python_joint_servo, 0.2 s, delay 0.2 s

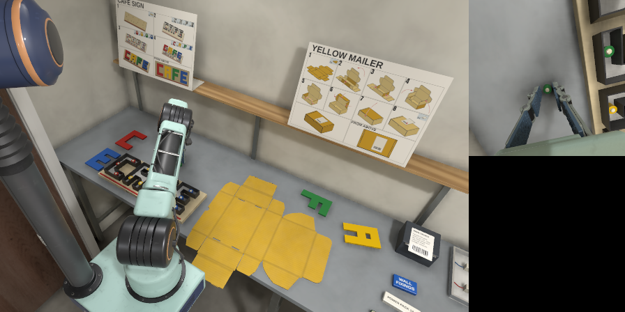R joints -27 72 18 53 -20 57 -46, 567 380 805, 0 0 -100, -100 0 0, 29. Torso joints 394. Base. Camera -203 -332 1760, 66 36 -66, 52 -85 5
arm.servo_j([-0.479, 1.258, 0.310, 0.933, -0.353, 1.000, -0.798])
arm.gripper.move(0.029)
torso.move(0.394)
base.move(0.000, 0.000, 0.000)

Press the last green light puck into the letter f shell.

arm.servo_j([-0.480, 1.258, 0.310, 0.935, -0.353, 0.998, -0.796])
arm.gripper.move(0.010)
